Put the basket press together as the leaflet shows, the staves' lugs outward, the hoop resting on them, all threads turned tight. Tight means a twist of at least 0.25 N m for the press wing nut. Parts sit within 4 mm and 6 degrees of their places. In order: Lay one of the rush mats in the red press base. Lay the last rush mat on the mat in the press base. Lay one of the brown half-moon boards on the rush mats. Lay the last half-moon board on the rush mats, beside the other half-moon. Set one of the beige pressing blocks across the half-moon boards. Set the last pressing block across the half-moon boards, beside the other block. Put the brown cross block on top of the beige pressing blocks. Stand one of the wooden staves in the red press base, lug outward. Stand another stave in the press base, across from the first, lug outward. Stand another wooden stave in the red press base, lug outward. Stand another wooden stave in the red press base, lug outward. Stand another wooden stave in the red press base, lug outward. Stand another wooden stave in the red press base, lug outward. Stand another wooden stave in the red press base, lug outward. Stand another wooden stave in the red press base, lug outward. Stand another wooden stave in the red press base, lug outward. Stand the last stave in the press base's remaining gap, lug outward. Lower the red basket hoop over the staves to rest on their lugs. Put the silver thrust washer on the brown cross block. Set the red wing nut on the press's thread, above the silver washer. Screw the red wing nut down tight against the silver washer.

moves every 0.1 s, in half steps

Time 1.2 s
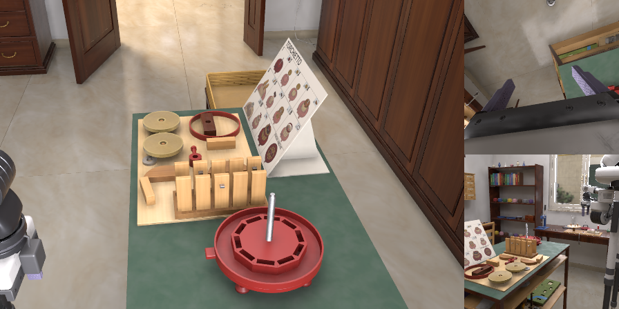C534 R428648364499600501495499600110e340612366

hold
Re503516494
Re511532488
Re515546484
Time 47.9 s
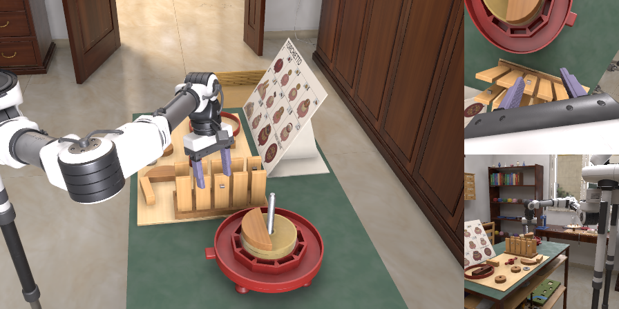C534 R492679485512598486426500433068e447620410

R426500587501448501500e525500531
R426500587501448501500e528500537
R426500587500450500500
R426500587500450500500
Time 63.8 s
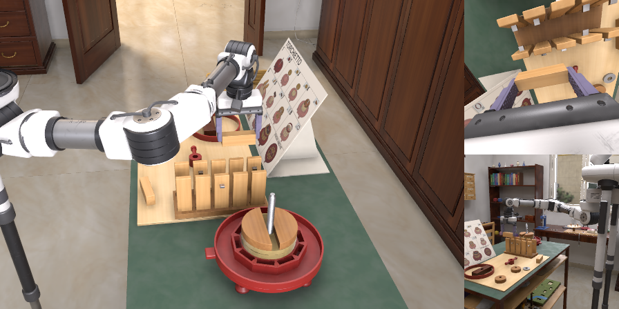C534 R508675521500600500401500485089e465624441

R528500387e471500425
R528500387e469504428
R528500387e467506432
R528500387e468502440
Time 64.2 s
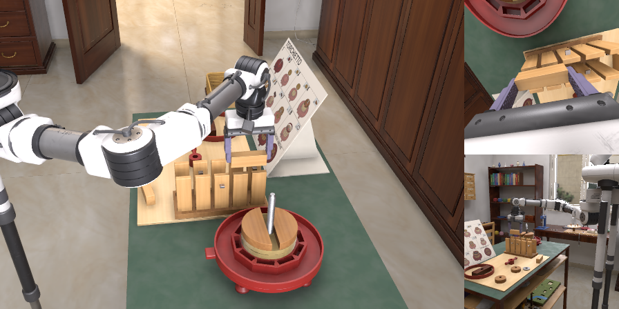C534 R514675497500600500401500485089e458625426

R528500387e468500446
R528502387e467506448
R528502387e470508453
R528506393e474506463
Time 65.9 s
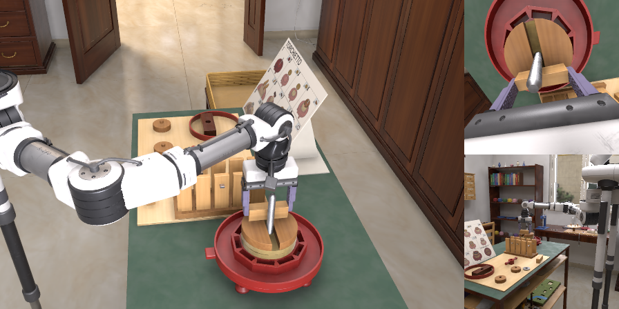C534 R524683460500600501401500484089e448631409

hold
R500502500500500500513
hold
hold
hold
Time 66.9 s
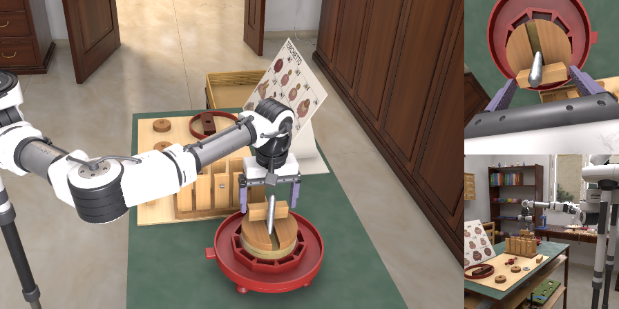C534 R524680460500600501401500484102e448630410

R475446518500498500500e493468496
R453456533500496500460e485472489
R429480551500496500460
R415498560499494501460
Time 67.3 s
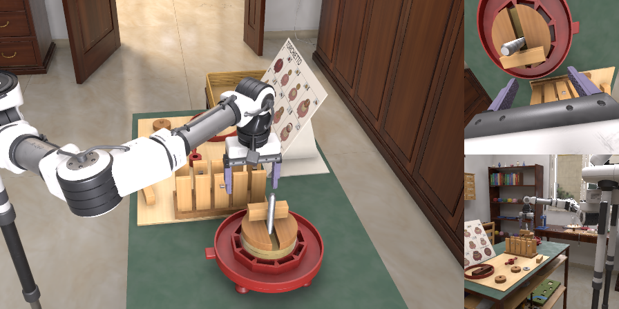C534 R512673469501600501402501481087e445625408

R411508565500494503460
R409512563500494503460e493502490
R409512566501494501500e497496497
R409512566501494501500
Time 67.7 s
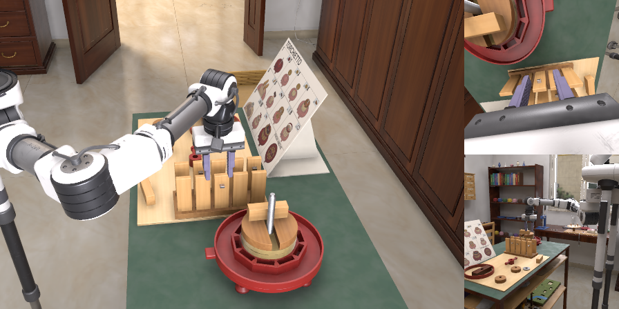C534 R494675482500600501403500477040e444625406

R409512566501494501500
R411512565500494503500
R409510563499494501500e516494518
R409510563499494501500e521490525
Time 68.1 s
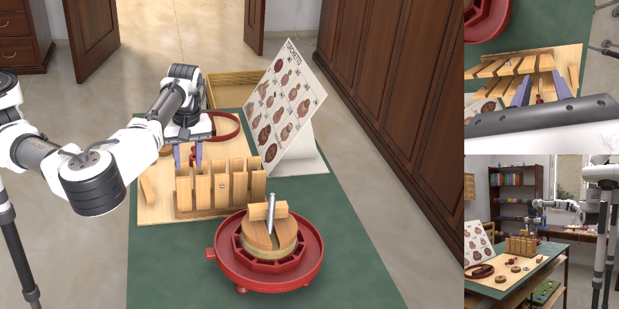C534 R475677495500600500404500473040e446625408

R411510565501494501500e525494531
R411512565501494501500e530496538
R412514563501494501500e533494547
R415524560499494501500
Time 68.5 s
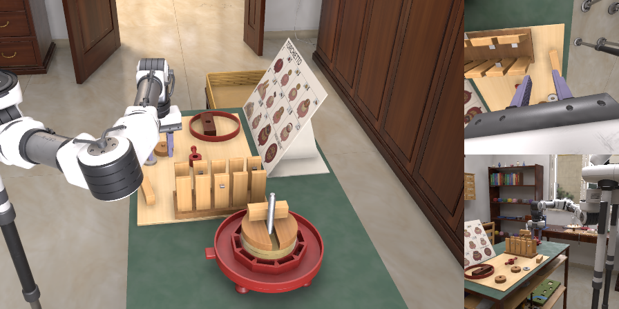C534 R456680508500600500405500469040e452623416

R419540556499494501500
R434564545
R455584532501496501500
R475584518e517538526
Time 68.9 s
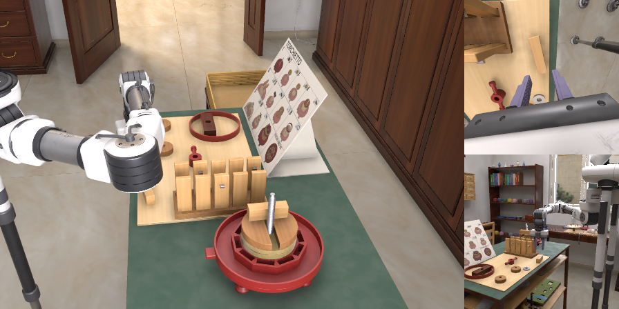C534 R445692516500600499406500466040e460628427

R490568507
R497542500
hold
R500504500
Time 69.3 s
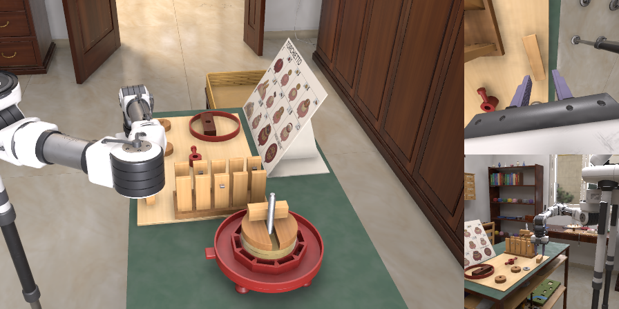C534 R444702517500600500406500466040e461632429

hold
hold
R506512500
R510524501500498500500
R510532501
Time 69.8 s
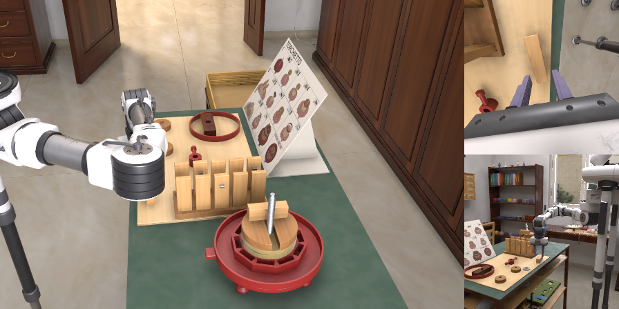C534 R445705517500600500406500465040e461634429

R504532501
R500528500
R500524500
R500516500
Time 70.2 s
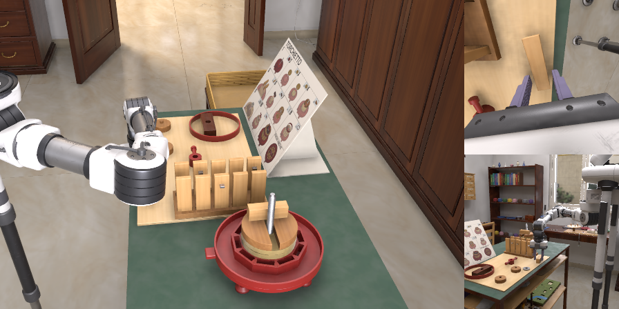C534 R445711517500600499406500465040e461637429

hold
R500500500
R500498500500500500460
hold
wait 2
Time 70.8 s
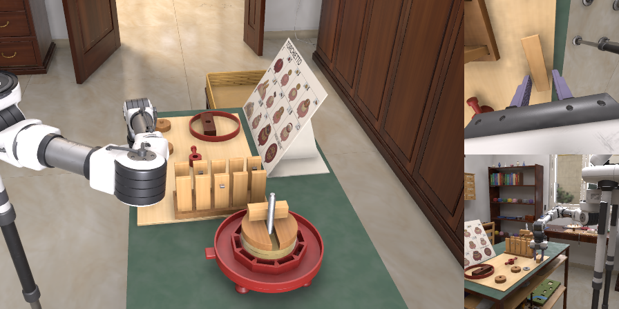C534 R445711517500600499406500465040e461638429

hold
hold
hold
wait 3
R500478500
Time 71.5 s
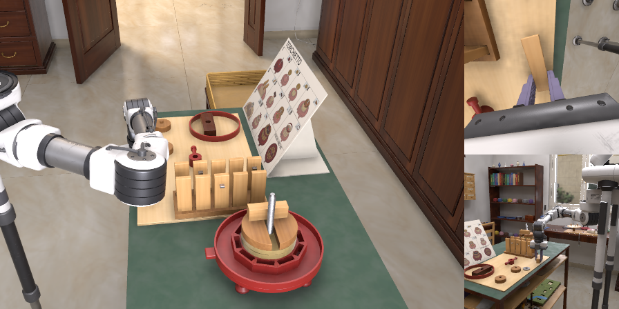C534 R445711517500600499406500465023e461638429

R500452500
R500420500e497452494
R501402499e494442495
R512394492500506500500e487440485
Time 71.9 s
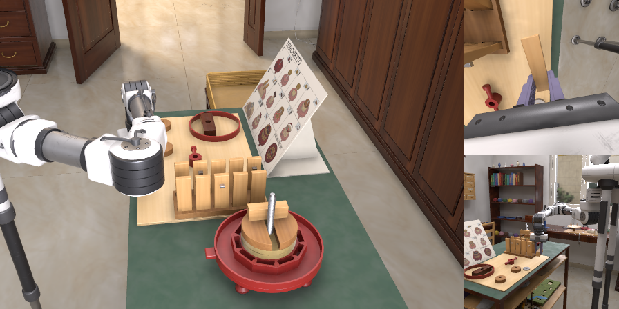C534 R445696517500600500406500465023e460629428

R525400479499514501500
R547412464499528501500
R563430449500538500500
R578450439500544500500
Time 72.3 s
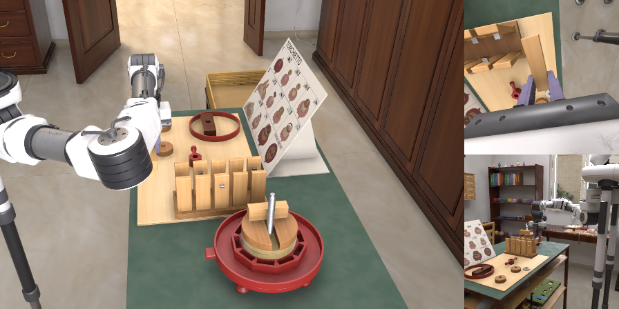C534 R454677511500600500402500482023e454621420

R584464433500548500500e457482447
R586470433499550499500e460480455
R585470431499550499500e465482465
R585470431499550499500e469488469
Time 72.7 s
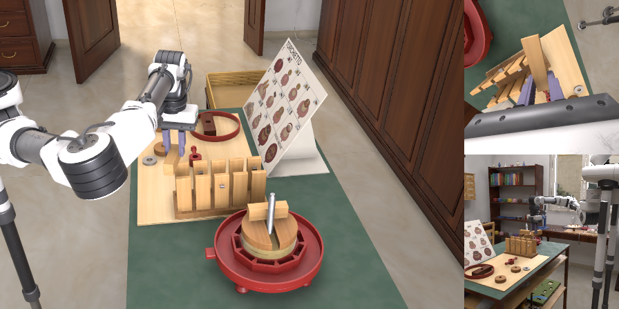C534 R471670497499600500402499518023e446618410

R586470430500550500500e472486474
R586470430499548499500e478484483
R586470430499548499500e484482491
R586470433499550499500e490482496
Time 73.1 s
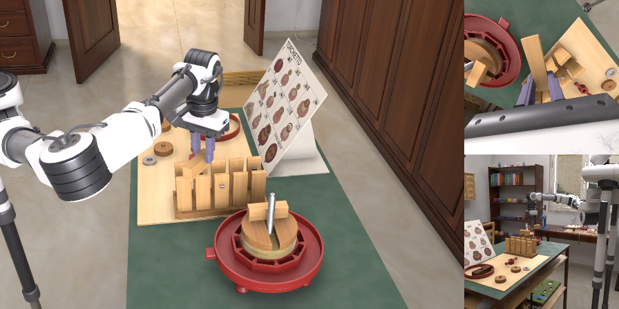C534 R489664482499600500414499551023e441615406

R585470431499550499500e496484502
R585470431499550499500e500484506
R585470431499550499500e506486511
R586470433499548499500e511484518
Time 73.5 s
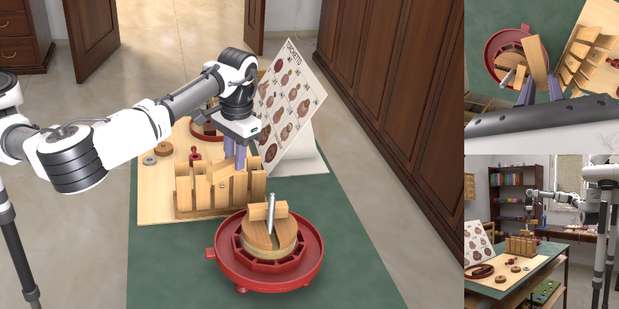C534 R507657468499600500438499579023e441612407

R586470433499548499500e515488522
R588476431500550497500e521490527
R584490433500548497500e525498529
R571528443499540499500e525516523
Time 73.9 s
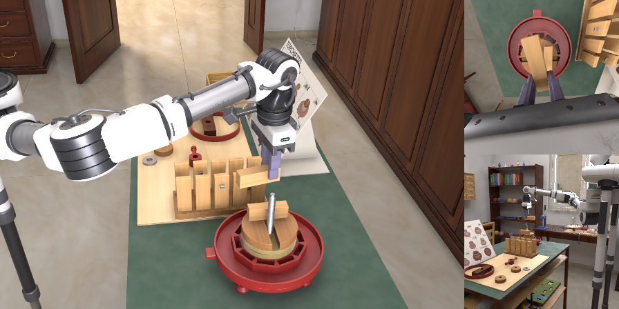C534 R525653453499600501469499595023e445610412

R553568457499532499500e520534510
R532596477499518499500e513546498
R512602492e507550490
R501588501500500500500e504544490
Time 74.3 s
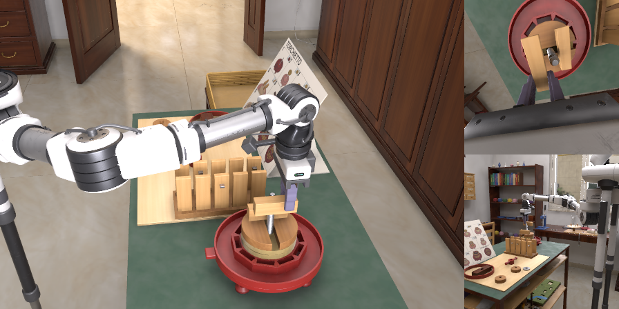C534 R532670447499600500484500599023e449619413

R499564501e500530492
R499532501
R500510500
hold
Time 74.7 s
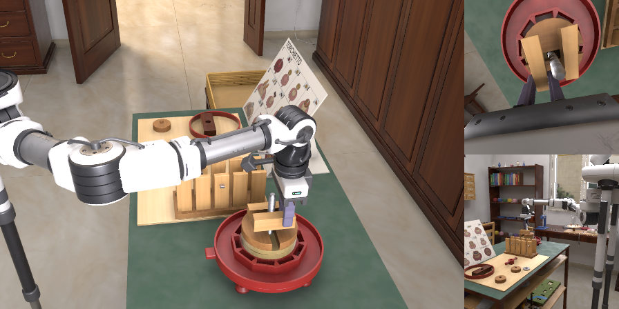C534 R532678447499600500484500599023e449623412

hold
R501512501
R501524501
R500526500501500499500
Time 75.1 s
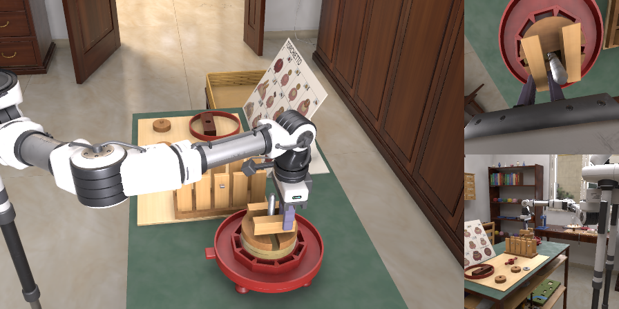C534 R532682448499600500484500599023e449624412

R500518500
R500508500
R500504500
hold
hold
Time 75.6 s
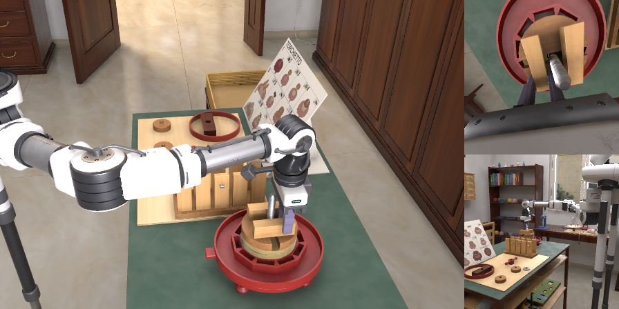C534 R532683447500600501484499599023e449626411

R500502500499500499513
hold
hold
hold
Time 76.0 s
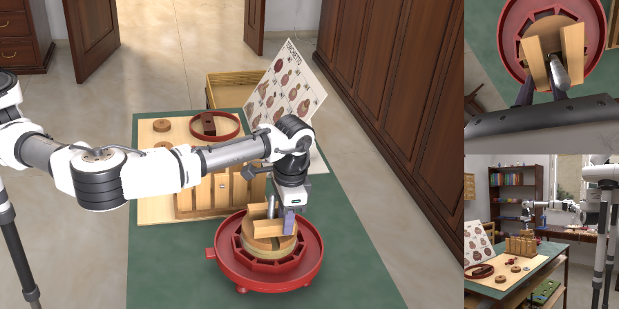C534 R532684447500600500484500599036e449625411

hold
hold
R500496500
R500478500
R500454500501500501500
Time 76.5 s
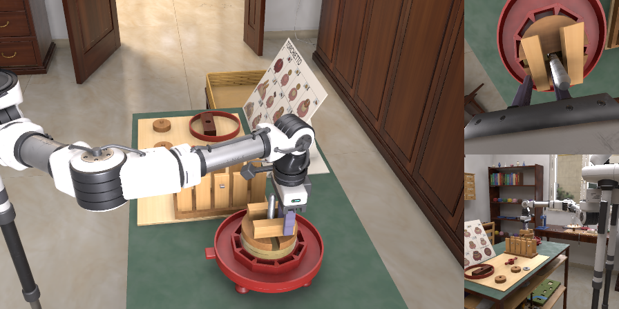C534 R532682447500600500484500599036e449625411

R500426500e502464510
R500406503e501450514
R495400520500494500500e499444518
R489410542500488500520
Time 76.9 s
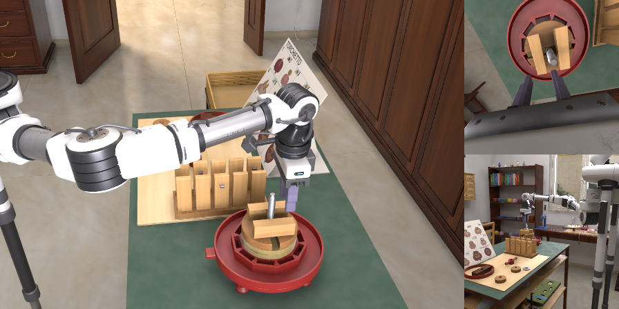C534 R532664449500600501483499599036e449616414

R479448573500480500500
R471490596500472500500
R466520608500468500500e515502519
R468530609500468500500e519508523
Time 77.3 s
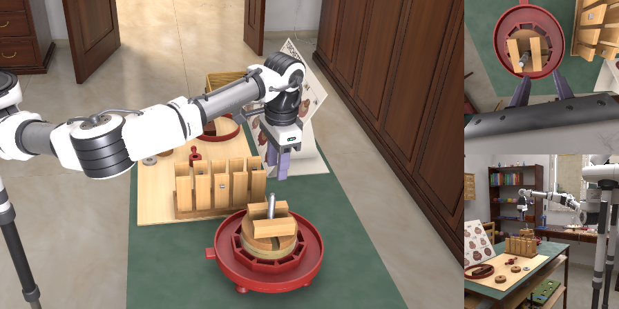C534 R527659467500600501465500594050e451613418

R466532608500468500500e524510530
R468534609501468501500e527514536
R468534606501470501500e529514540
R468532606500470500500e530518544
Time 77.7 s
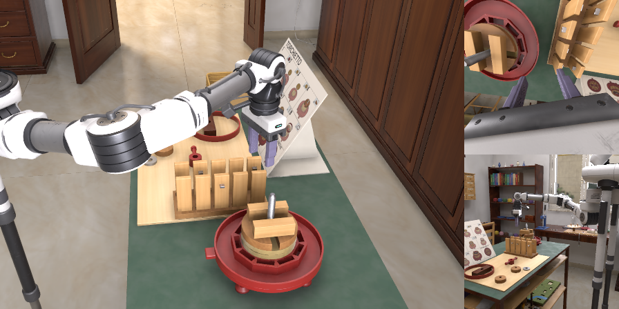C534 R520666489500600500445499583056e456615425

R466532608500468500500e530518550
R468534609500468500500e529518554
R469534607500468500500e530514562
R468532606500470500500e528514567
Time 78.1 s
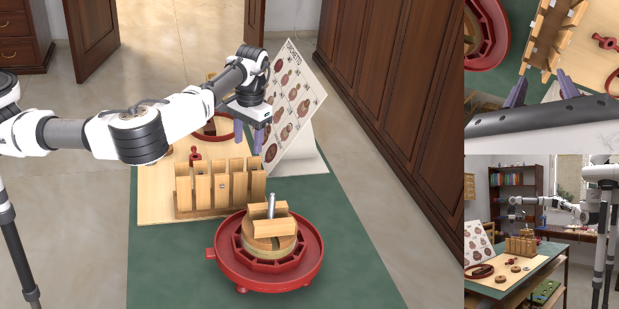C534 R513673512500600500427500568056e462619436

R468532606500470500500e524516566
R468532606501468501500e524520574
R469532607500468500500e520518578
R468532606501470499500e518518581
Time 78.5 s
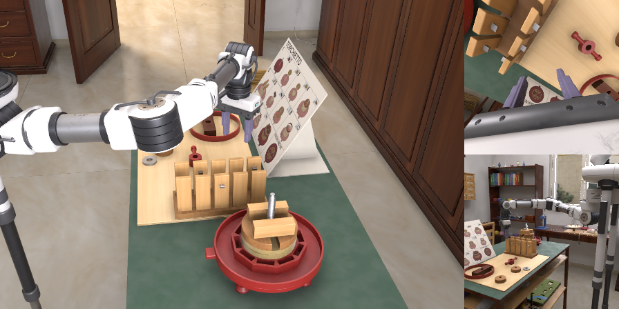C534 R506680534499600499413500550056e467622452

R466532608501470499500e513520583
R468532606500468500500e508520586
R469532607500468500500e504522593
R469532607501470499500e498522591
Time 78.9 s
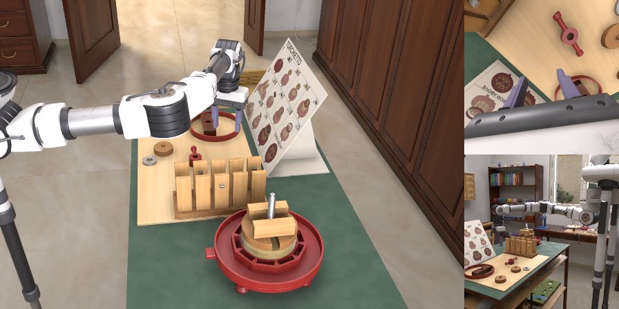C534 R499687557499600499404499529056e469627471

R468532609501470499500e493520599
R468530606501468499500e487520600
R468532606500468500500e479522600
R469532607501470499500e472524602
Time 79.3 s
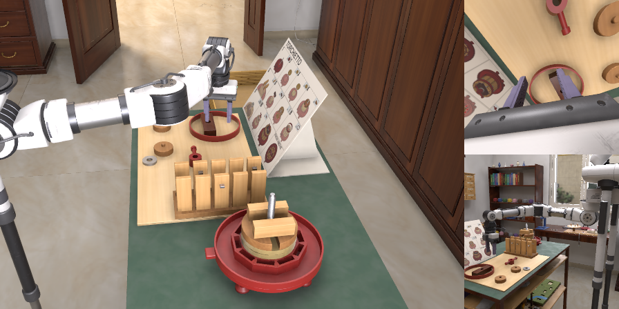C534 R492693579499600499400499507056e467631492

R469534607501470499500e463526605
R472536599501470499500e457526599
R478534575501478499500e462520579
R485530549500486497500
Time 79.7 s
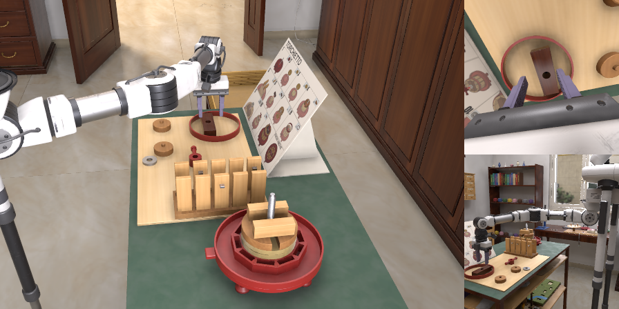C534 R486701599499600500401499487056e458636513

R495516523
hold
R501502501
hold
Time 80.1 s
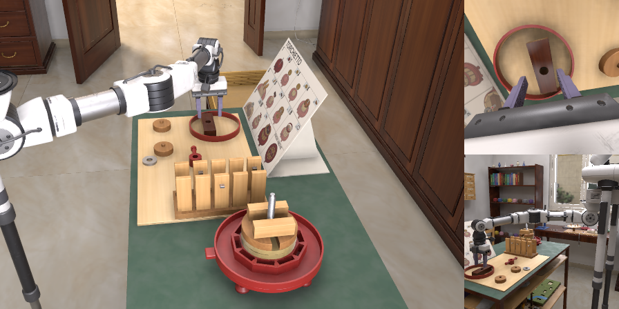C534 R485703602500600499401500484056e456638516

hold
R496518496501500501500
R491536495
R493544496
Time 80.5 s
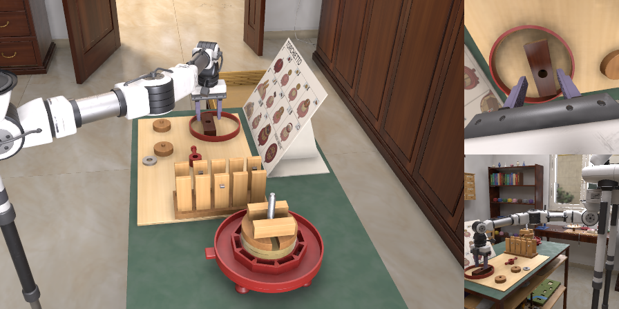C534 R484707601500600500401500484056e457640515

R497538500
R500524500
hold
hold
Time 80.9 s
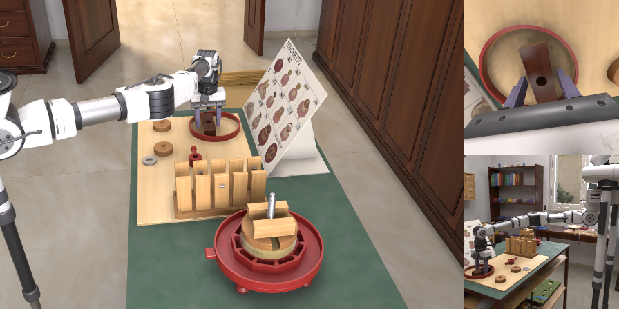C534 R484712601500600500401500484056e457643515

R500500500500500500460
R500500500500500500460
R500500500500500500460
R500500500500500500460
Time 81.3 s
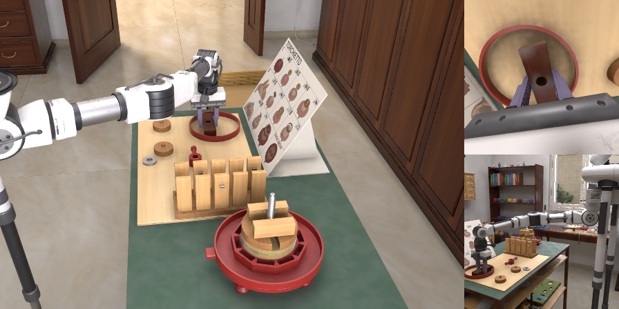C534 R484712601500600500401500484040e457643515

R500500500500500500460
hold
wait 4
R500476500
R501450499
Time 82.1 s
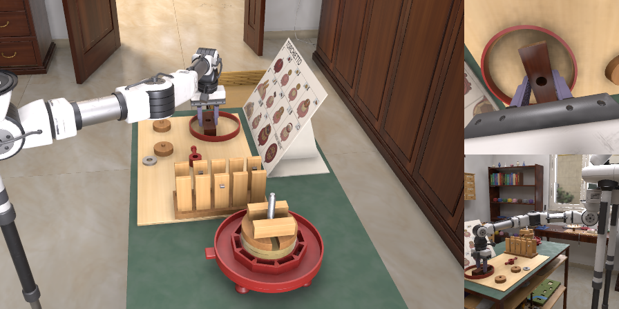C534 R484709601500600500401500484040e457642515

R505422486e515454481
R507412469e521448465
R516420441e531450436
R522440417
